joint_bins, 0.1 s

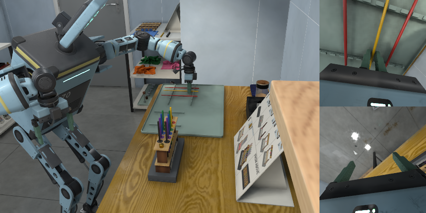R joints 140 74 -86 129 -73 103 -108, 379 -329 233, 0 0 -100, 25 97 0, 110. L joints 133 83 -119 77 96 -72 13, 436 642 21, 0 0 -100, -34 94 0, 15. Torso joints 323. Base. Camera 1217 -954 804, -48 76 -45, 86 51 -5

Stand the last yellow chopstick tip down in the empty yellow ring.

128 128 128 128 128 128 128 255 128 128 128 128 128 128 128 0 128 128 128 128
